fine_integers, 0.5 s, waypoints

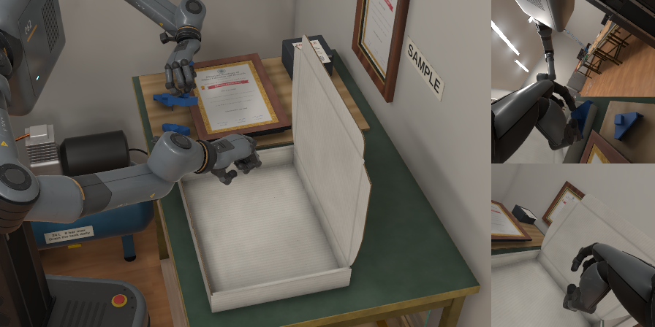R 546 -108 1032, 30 24 -92, 70 61 38, 14, tips 18 25 107, 26 67 109, 6 44 74, -13 41 67. L 372 218 974, 28 -51 -82, 28 86 -43, 6, tips 16 -30 108, 25 -60 109, 6 -45 64, -13 -42 57. Camera 652 -1254 2077, -7 74 -67, 100 9 0
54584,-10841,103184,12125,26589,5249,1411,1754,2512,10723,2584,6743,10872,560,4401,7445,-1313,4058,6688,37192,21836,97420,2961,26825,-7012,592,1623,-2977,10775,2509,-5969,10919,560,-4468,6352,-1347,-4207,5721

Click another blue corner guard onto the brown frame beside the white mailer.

54585,-10854,103178,12124,26595,5261,1490,1743,2493,10722,2588,6692,10877,560,4398,7522,-1304,4059,6697,40935,15858,96378,10683,25789,-5769,0,1828,-3878,10410,2416,-5124,10475,560,-4470,6342,-1326,-4132,5786
